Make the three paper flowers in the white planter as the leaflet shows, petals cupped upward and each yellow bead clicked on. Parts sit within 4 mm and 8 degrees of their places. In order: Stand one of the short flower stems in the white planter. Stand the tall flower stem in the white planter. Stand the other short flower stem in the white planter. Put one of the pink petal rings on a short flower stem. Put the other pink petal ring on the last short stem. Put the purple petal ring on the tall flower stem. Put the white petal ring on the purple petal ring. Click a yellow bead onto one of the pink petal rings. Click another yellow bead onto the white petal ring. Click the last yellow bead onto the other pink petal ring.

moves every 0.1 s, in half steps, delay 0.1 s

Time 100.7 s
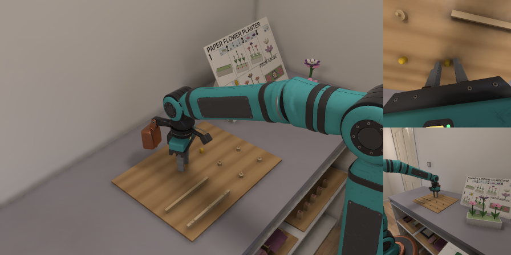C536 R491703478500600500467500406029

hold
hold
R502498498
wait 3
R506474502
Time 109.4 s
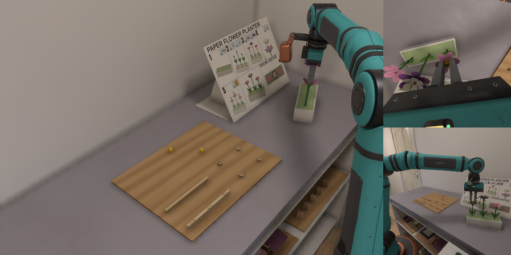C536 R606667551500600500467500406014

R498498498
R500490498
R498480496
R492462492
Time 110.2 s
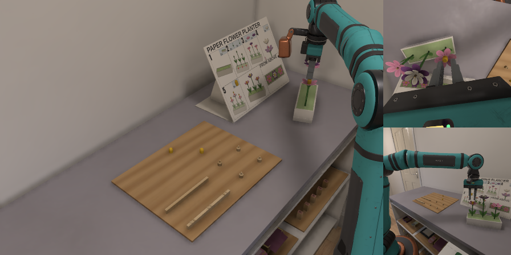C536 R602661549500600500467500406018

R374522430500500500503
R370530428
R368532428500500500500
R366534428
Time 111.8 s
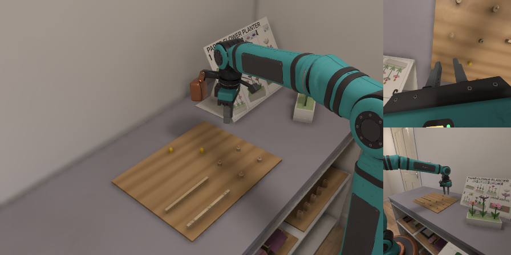C536 R524681506501600500467501406028

R395542443
R424544460
R453542474
R477536487
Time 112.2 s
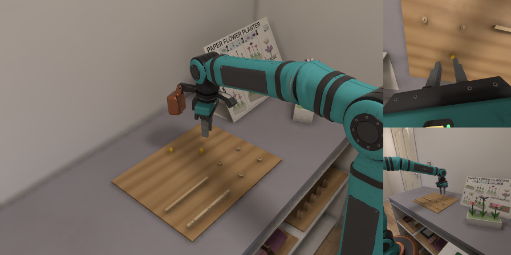C536 R509688498501600500467501406028

R492526494
hold
hold
hold
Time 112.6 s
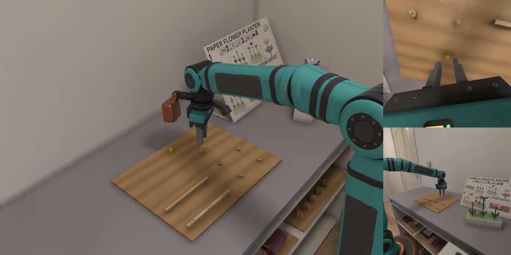C536 R507692497500600500467500406028

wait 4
R504498500
hold
hold
hold
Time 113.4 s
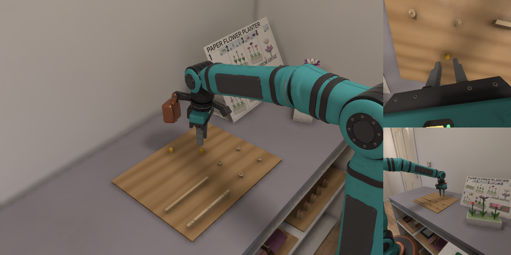C536 R507692497500600500467500406028

R502498500
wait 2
R500512500
R500524498
R500538498
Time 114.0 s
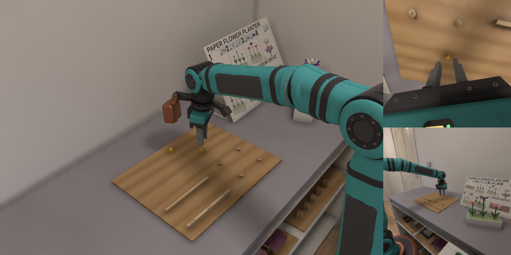C536 R507693498500600500467500406028

R500544498
R500540500
R500534500
R502526498
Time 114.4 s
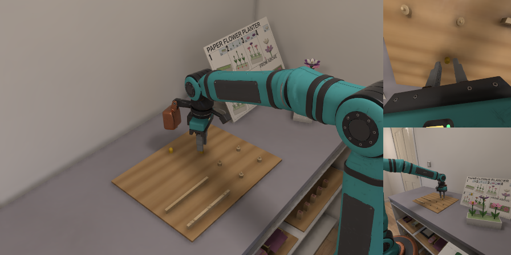C536 R507700498500600500467500406028

R502516498
hold
hold
R500500500
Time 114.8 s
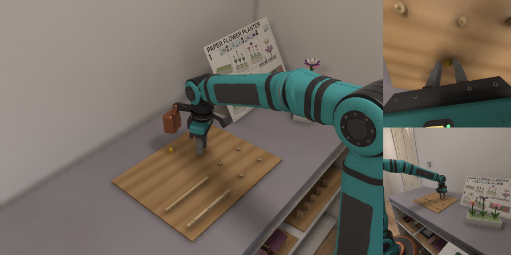C536 R507702497500600500467500406028

R500500500500500500472
hold
R502498498
hold
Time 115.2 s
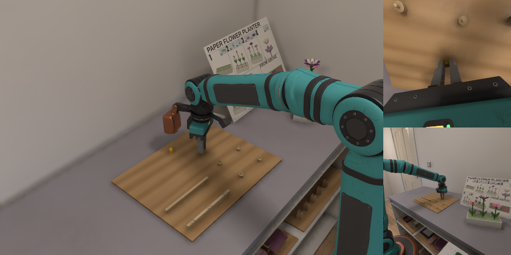C536 R507703498500600500467500406013

hold
hold
hold
R508474504
R519448511
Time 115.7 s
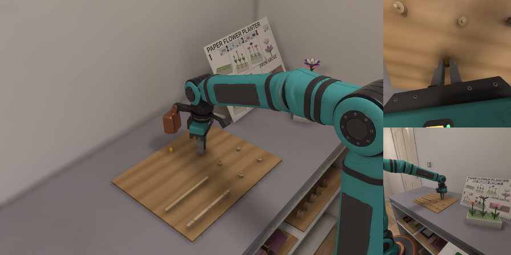C536 R507703497500600500467500406013

R548430532
R579424550
R603428567
R616430576
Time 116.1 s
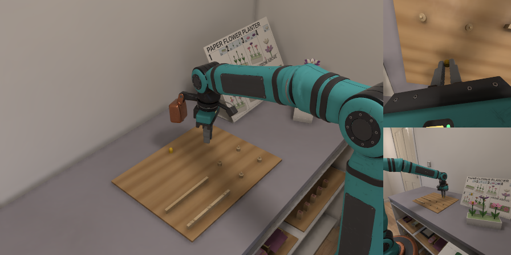C536 R516692504500600500467500406013

R622434578
R624434580
R624434580
R624434580
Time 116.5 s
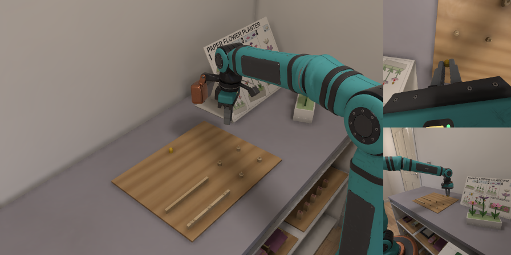C536 R534682516499600500467500406013

R624434580
R624436580
R624434580
R624434582
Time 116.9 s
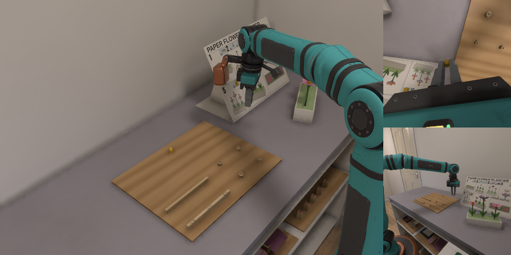C536 R550674527499600500467500406013

R624434582
R624436582
R624434580
R622434580
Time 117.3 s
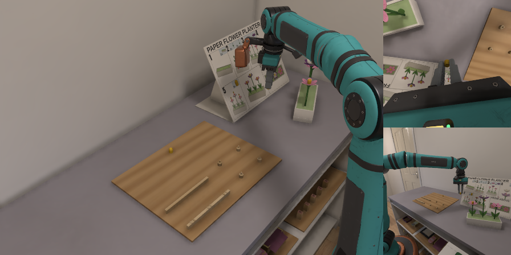C536 R570663541499600500467500406013

R622434580
R622434580
R622434578
R622436578
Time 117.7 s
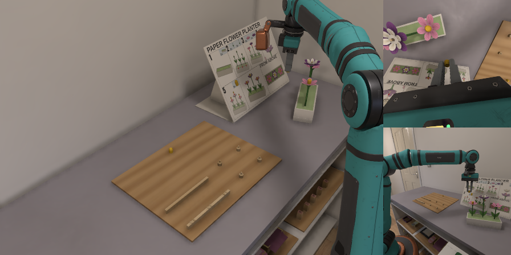C536 R586654552500600500467500406013

R616442574
R605452567
R581478550
R554502533
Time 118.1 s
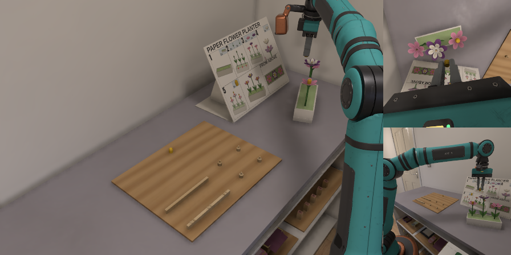C536 R605646565500600500467500406013

R529518517
R512520507
hold
hold
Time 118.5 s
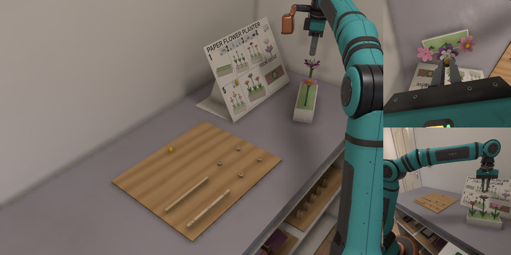C536 R609649568500600500467500406013

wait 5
R498496496
hold
hold
R498500494
R500502494
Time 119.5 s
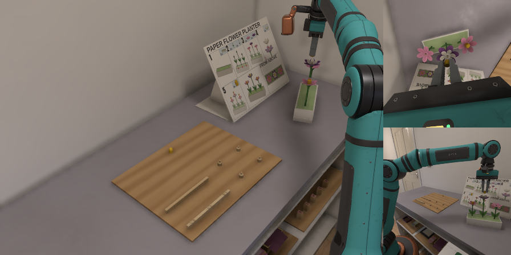C536 R609649568500600500467500406013

R502506492
R506508492
R506508492
R506508492500498502500
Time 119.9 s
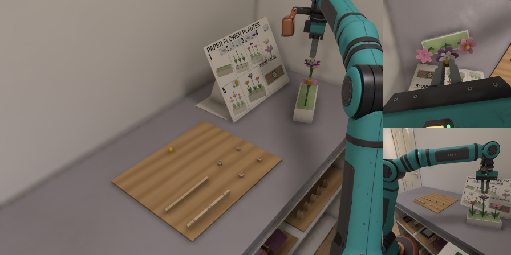C536 R609650567500600500467500406013

R504508492
R502510494
R498510496500500500500
R496508498
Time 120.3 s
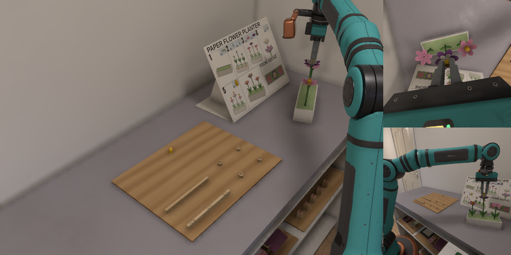C536 R610652566499600500467500405013

R494508500
R494506500
R496506500
R496506500
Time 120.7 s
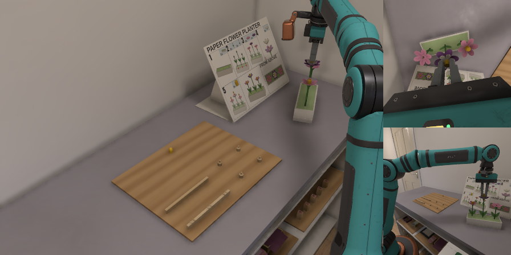C536 R609654566500600500467500406013

R498508498
R498512498
R500498498
hold
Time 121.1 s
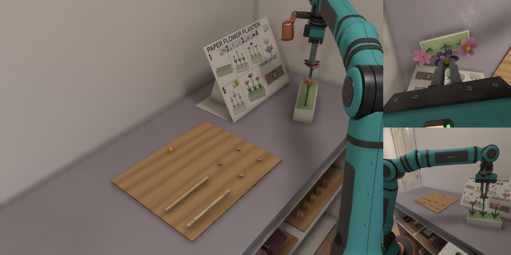C536 R609654566500600500467500406013

hold
hold
hold
hold
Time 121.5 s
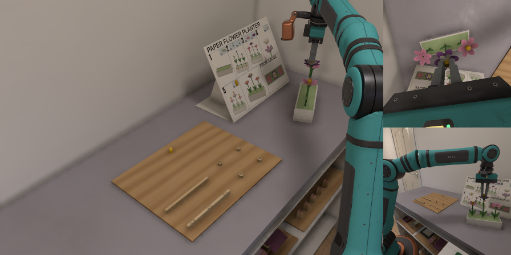C536 R609654567500600500467500406013

R498494498
R498492498
R500490500
R502490500
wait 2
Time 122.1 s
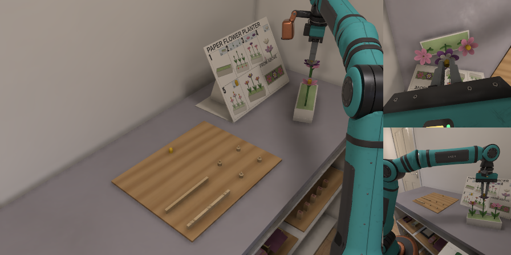C536 R609653567500600500467500406013

hold
hold
R500496496502502498500
R500498496
R500498494
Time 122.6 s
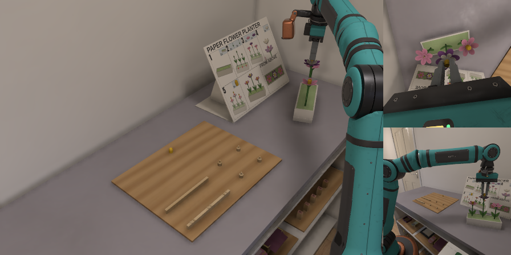C536 R609653567500600500467500406013

R500500496
R500502496
R500504498
R500506498
